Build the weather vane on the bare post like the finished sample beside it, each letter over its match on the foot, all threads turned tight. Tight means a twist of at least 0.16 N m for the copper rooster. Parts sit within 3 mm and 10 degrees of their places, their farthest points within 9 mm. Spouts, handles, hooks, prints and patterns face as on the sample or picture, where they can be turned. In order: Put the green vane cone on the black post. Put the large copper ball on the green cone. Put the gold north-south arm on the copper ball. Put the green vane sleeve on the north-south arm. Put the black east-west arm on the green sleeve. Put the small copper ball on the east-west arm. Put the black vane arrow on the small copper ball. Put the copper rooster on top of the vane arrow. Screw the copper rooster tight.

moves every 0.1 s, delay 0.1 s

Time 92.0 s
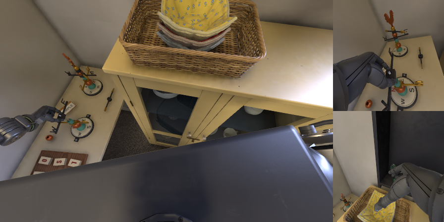C565 R529483326436574520512484598081t513490603i518589604m503590605r489590602l476588586e605493252 L377643307527595514544501410013t512478604i512443605m506462553r492464547l482465543e370553222

L500520499
L501524499
L501524499
L501518498t501487497i503515496
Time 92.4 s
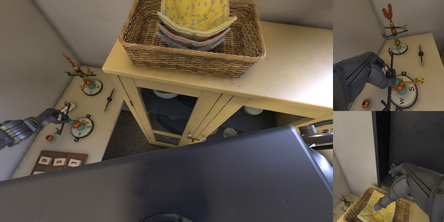C565 R529483326436574520512484598081t513490603i518589604m503590605r489590602l476588586e605493251 L376649307527595514544501410013t512478604i512443605m506462553r492464547l482465543e370557224

L501511498t500496499i501505499
L501506498t500501500i500499500
Lt500501500i499499500
L501500499t500502500i500499500
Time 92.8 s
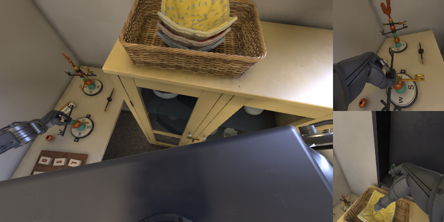C565 R529483326436574520512484598081t513490603i518589604m503590605r489590602l476588586e605493251 L376653307527595514544501410015t512479604i512441606m506462553r492464547l482465543e371560226

Lt500503500i500499500
Lt500506500i500495500m500500501r500501501l500501501
Li500495499m500501505r500502503l500500502
Lr500501505l500502504
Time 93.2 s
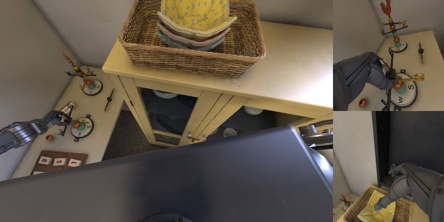C565 R529483326436574520512484598081t513490603i518589604m503590605r489590602l476588586e605493252 L376653307527595514544501410021t512483604i512438606m506462553r492465547l482465543e370561226

Li500499500m500500505r500501504l500501502
Li500501500m499500505l501502503
Lr500500502l501501502
Lm500501503r500500502l501501502e501505495
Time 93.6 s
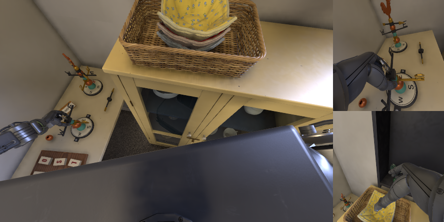C565 R529483326436574520512484598081t513490603i518589604m503590605r489590602l476588586e605493252 L376653307527595514544501410023t512485604i512436605m505463560r492466552l482467547e370561226

hold
Lm500500501r500500502l500500501e502509492
Ll500500501e502508493
Le503511491
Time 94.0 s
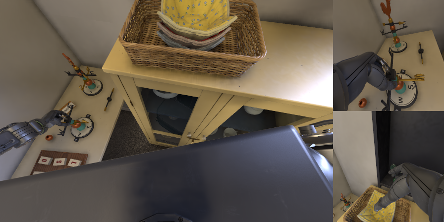C565 R529483326436574520512484598081t513490603i518589604m503590605r489590602l476588586e605493252 L376653307527595514544501410023t512485604i512436605m505464562r492466554l482468549e371562225

Le504513489
Ll500499501
Le503509493
hold
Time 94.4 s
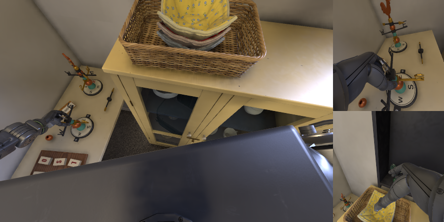C565 R529483326436574520512484598081t513490603i518589604m503590605r489590602l476588586e605493252 L376653307527595514544501410023t512485604i512436605m505463562r492466555l482467550e372565222

hold
hold
hold
hold
L501487499t500502500i500498500
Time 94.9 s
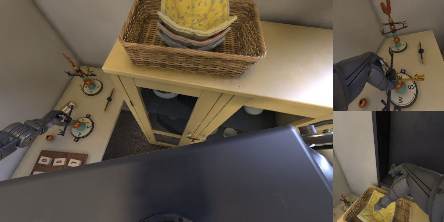C565 R529483326436574520512484598081t513490603i518589604m503590605r489590602l476588586e605493252 L376653307527595514544501410023t512485604i512436605m505463562r492466555l482467550e372566221

L501473499
L500455499500499500500
L498445498500496500500t500502500i500497500
L484449492500487499500
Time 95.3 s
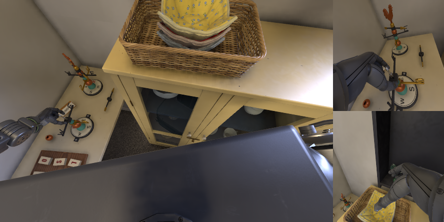C565 R529483326436574520512484598081t513490603i518589604m503590605r489590602l476588586e605493252 L376645307527595515544501410025t512487604i512434605m505463562r492466555l482467550e371561220

L468461485501478498500
L452480479502471497500
L442496475503467496500
L438510474503465496500
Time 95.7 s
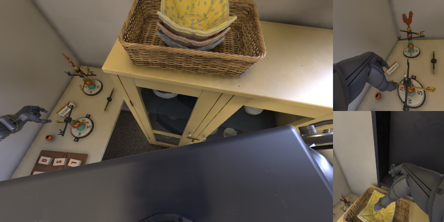C565 R529483326436574520512484598081t513490603i518589604m503590605r489590602l476588586e605493252 L366633303525595521563501423028t512488604i512432605m505463562r492466555l482467550e369544220

L438522474503466497500
L443534476502471498500
L450544479501478499500
L460554483
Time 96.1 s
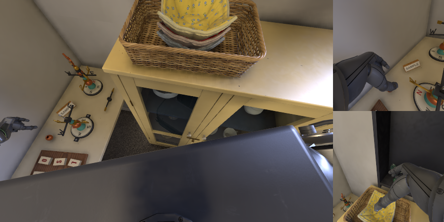C565 R529483326436574520512484598081t513490603i518589604m503590605r489590602l476588586e605493252 L346640296519593532586500449028t512488604i512432605m505463562r492466555l482467550e370546219

L470561487500493500500
L480566490
L488565493
L495556495
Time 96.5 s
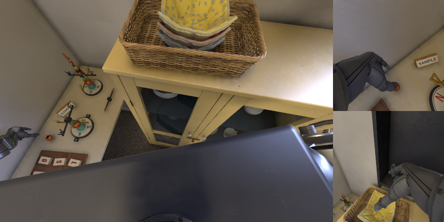C565 R529483326436574520512484598081t513490603i518589604m503590605r489590602l476588586e605493252 L336659293517593533590499456028t512488604i512432605m505463562r492466555l482467550e371562221

L499544497
L501529498
L502516499
hold
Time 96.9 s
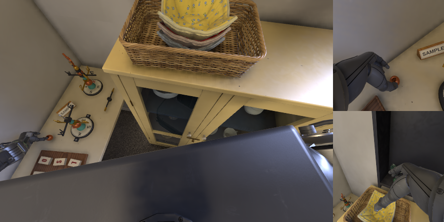C565 R529483326436574520512484598081t513490603i518589604m503590605r489590602l476588586e605493252 L335672292517593533590499456028t512488604i512432605m505463562r492466555l482467550e376577224

L501502499
hold
hold
hold
L500507500i500501500
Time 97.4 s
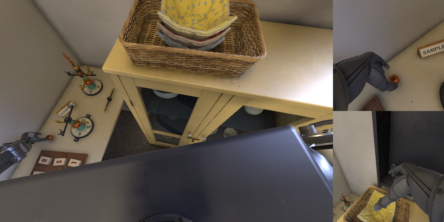C565 R529483326436574520512484598081t513490603i518589604m503590605r489590602l476588586e605493252 L335674292517593533590500456028t512488604i512432605m505463562r492466555l482467550e377579224

L500515500
L500521500
L500522499
L500517499
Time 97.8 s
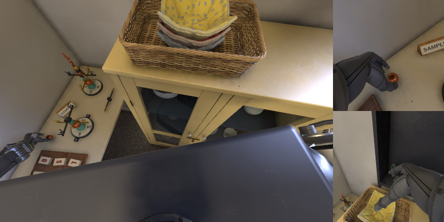C565 R529483326436574520512484598081t513490603i518589604m503590605r489590602l476588586e605493252 L335678292517593533590499456028t512488604i512433605m505463562r492466555l482467550e378583226

L500512499t500497500i500503500
L501507500t500495500i500505500
L501505500i500505500
L501502499t500495500i500505500
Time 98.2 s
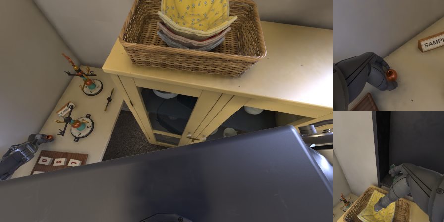C565 R529483326436574520512484598081t513490603i518589604m503590605r489590602l476588586e605493252 L335682292517593533590499456023t512485605i512436605m505463562r492466555l482467550e381588228

Lt500496500i500505500
Lt500496500i500505500
Lt500496500i500505500
Lt501497499i501503499
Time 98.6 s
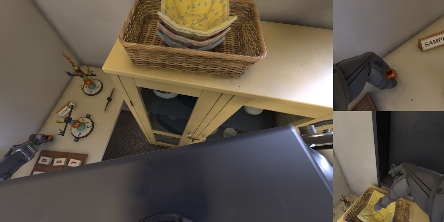C565 R529483326436574520512484598081t513490603i518589604m503590605r489590602l476588586e605493252 L335683292517593533590500456017t512482605i512440605m505463562r492466555l482467550e382589228

Lt501492498i501508498m500500498r500500499l500500499
Lt501486497i502513497m500500497r500500497l500500498
Lt501485497i501514497
Lm500500497l501500498
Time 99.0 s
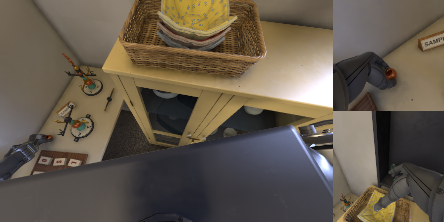C565 R529483326436574520512484598081t513490603i518589604m503590605r489590602l476588586e605493252 L335683292517593533590499456015t512480604i513442605m505463560r492466553l482467549e382589228

L501496499t502485496i502515496r500500498l501500498
L501491499m500500497r500500498
L500480499500501500500r500500498l500500498
L500468499500502500500
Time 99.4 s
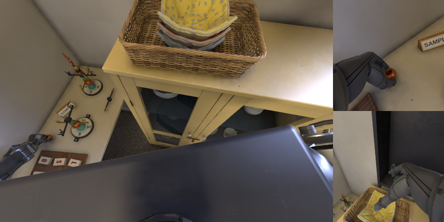C565 R529483326436574520512484598081t513490603i518589604m503590605r489590602l476588586e605493252 L335682292517593533590499456014t512479604i513442605m505463557r492466551l483467547e381588228

L500452500500504500500m500500498r500500498l500500498
L501439500501505500500
L504429500500507500500
L508425502500507500500m500499498r499499499l500499499
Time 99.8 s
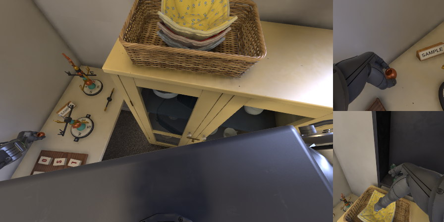C565 R529483326436574520512484598081t513490603i518589604m503590605r489590602l476588586e605493252 L335667292517593533588500453014t512479604i513442605m505463555r492466549l482467545e375576223

L516425505500508500500
L525429508500508499500
L538436512500508499500
L549446516500508499500t502486497r500499499l500499499e500453492
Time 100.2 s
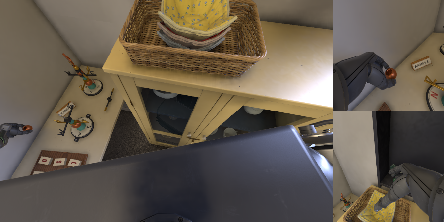C565 R529483326436574520512484598081t513490603i518589604m503590605r489590602l476588586e605493252 L339645294520593531584500446015t512479604i513442605m505462553r491466548l482466544e370554219

L560459520500508499500
L566471523500507499500
L569482525500508499500
L567490525500507500500
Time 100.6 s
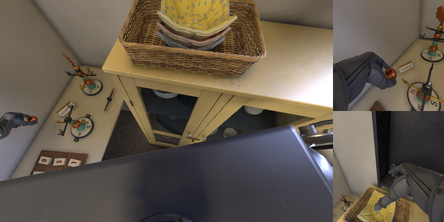C565 R529483326436574520512484598081t513490603i518589604m503590605r489590602l476588586e605493252 L357632301522593529580500440015t513480604i513442605m505462553r492465547l482465543e370542218

L555500520500506500500
L540506514500504500500
L524507508
L514505504501502499500
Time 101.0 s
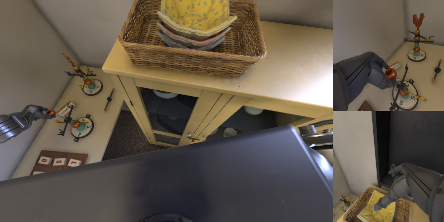C565 R529483326436574520512484598081t513490603i518589604m503590605r489590602l476588586e605493252 L374632307524593527576500435015t513480604i513442605m505462553r492465547l482465543e370547219

hold
hold
L501500499
hold
hold
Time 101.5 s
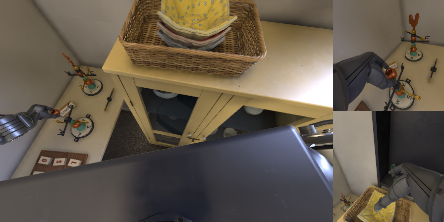C565 R529483326436574520512484598081t513490603i518589604m503590605r489590602l476588586e605493252 L376633308525593528575499434015t513480604i513442605m505462553r492465547l482465543e370550220

hold
L501501499499500502500
L501503498498500503500
L501509498
L501515498
L501521499
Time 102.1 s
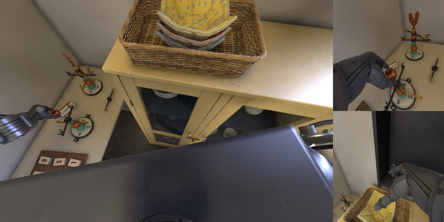C565 R529483326436574520512484598081t513490603i518589604m503590605r489590602l476588586e605493252 L376634307523594527575500434015t513480604i513442605m505462553r492465547l482465543e370551220

L501523499
L501520499
L501516499
L501514499
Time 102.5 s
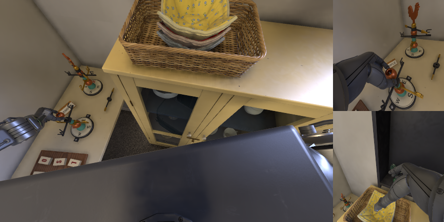C565 R529483326436574520512484598081t513490603i518589604m503590605r489590602l476588586e605493252 L376641307523594526575500434015t513480604i513442605m505462553r492465547l482465543e370556221

L501515499
L500514499
L500512499t501489497i501512497r500499500
L500508499t500496499i500504499
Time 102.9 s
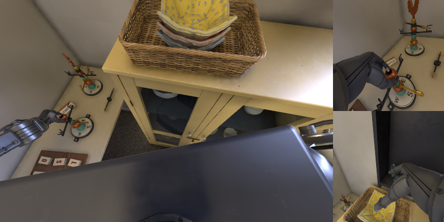C565 R529483326436574520512484598081t513490603i518589604m503590605r489590602l476588586e605493252 L376646307523594526575500434015t513480604i513442605m505462553r492465547l482465543e371560221

Lt500501500i500499500r500501500
L501502499t500501500r500501500
Lt500502500i500498500
L501500499t500502500i500498500
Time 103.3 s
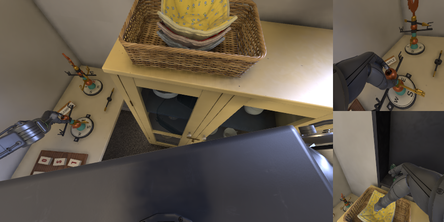C565 R529483326436574520512484598081t513490603i518589604m503590605r489590602l476588586e605493252 L376648307523594526575500434018t512481605i513440605m505462553r492465547l482465543e371562222

Lt500505500i500495500m500500501r500500501l500500501
Lt500504500i500497500m500501505r500502502l500500502
Li500498500m500500505r500501505l500502504
L501497499t500502500i500499500m500500505r500501504l500501503
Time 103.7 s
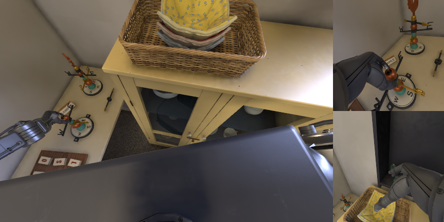C565 R529483326436574520512484598081t513490603i518589604m503590605r489590602l476588586e605493252 L376649307523594526575500434023t512485604i513436605m505463555r492466548l481465544e371562222

L501487499t500502500i500498500m500500505l501502504
L501475499i500498500m500501504r500500502
L503459502499499501500l501501502
L507451508500499503500t500499500i500501500r500500503l500500502
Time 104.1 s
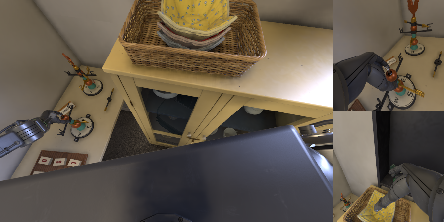C565 R529483326436574520512484598081t513490603i518589604m503590605r489590602l476588586e605493252 L376646307523594526575500434026t512487604i513434605m505463561r492467552l482467548e371560221

L518459522507498510500t501494499i501506499l500500501
L530475536515497518500t500498500i500502500
L538488548520496520500t500495500i500504500
L541496554521495518500t500501500i500499500
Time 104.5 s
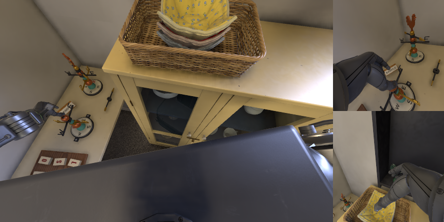C565 R529483326436574520512484598081t513490603i518589604m503590605r489590602l476588586e605493252 L380634313514594531576510436021t513484604i513438605m505464562r492467555l482467550e370558222

L542503556516495512500t500501500i500499500e528575537
L541509557510495507500e533568544
L540518556501495502500e537558552
L538526554493495498500e539548556
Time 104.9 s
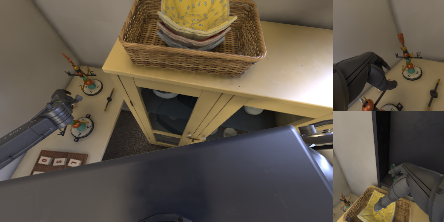C565 R529483326436574520512484598081t513490603i518589604m503590605r489590602l476588586e605493252 L392634330498588548576533444022t512485604i513437605m505464562r492467555l482467550e377581232

L534536549487496495500e540538557
L530545544484498493500e541529555
L524554536482499493500e540522550
L519560528481500493500
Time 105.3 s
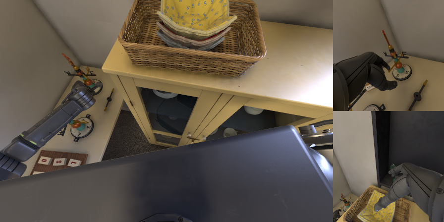C565 R529483326436574520512484598081t513490603i518589604m503590605r489590602l476588586e605493251 L402644346499592539580524445022t512485604i513436605m505464562r492467555l482467550e389594249

L513562519480500493500
L508560513480500493500
L505551506485500495500
L503540502
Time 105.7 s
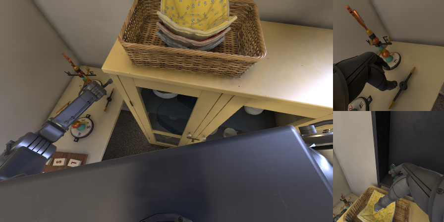C565 R529483326436574520512484598081t513490603i518589604m503590605r489590602l476588586e605493251 L407663353506598518581506442022t512485604i513436605m505464562r492467555l482467550e402599262

L501525500
L500514499
hold
hold
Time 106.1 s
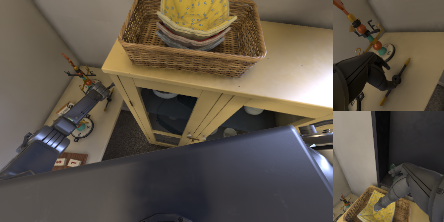C565 R529483326436574520512484598081t513490603i518589604m503590605r489590602l476588586e605493251 L408673354508599511581500441022t512485604i513436605m505464562r492467555l482467550e408601266

hold
L500500499
hold
hold
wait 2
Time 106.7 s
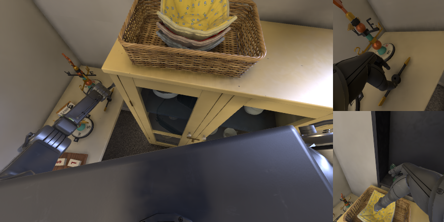C565 R529483326436574520512484598081t513490603i518589604m503590605r489590602l476588586e605493251 L408674354508599511581500441022t512485604i513436605m505464562r492467555l482467550e408601266

L499500499
hold
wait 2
L498507499
L497514499
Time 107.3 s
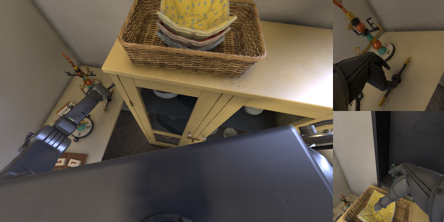C565 R529483326436574520512484598081t513490603i518589604m503590605r489590602l476588586e605493251 L408674354508599511581500441022t512485604i513436605m505464562r492467555l482467550e408601266

L498520498
L499521498
L499518498
L500512499t500497500i500502500
